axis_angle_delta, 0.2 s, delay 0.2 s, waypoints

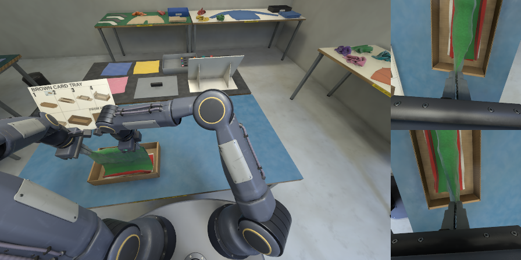R 407 209 201, 17 0 -99, 99 0 17, 2. L 406 417 200, 18 0 -98, -98 0 -18, 2. Base. Camera 47 -7 736, 62 -8 -78, -13 -99 0

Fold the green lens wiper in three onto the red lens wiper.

right position: 2.2 0.0 -2.0; rotation: 0.64 -0.70 0.31 0.3; gripper: 0.0
left position: 2.2 0.0 -2.0; rotation: -0.63 0.78 -0.02 0.5; gripper: 0.5
base: 0.0 0.0 0.0
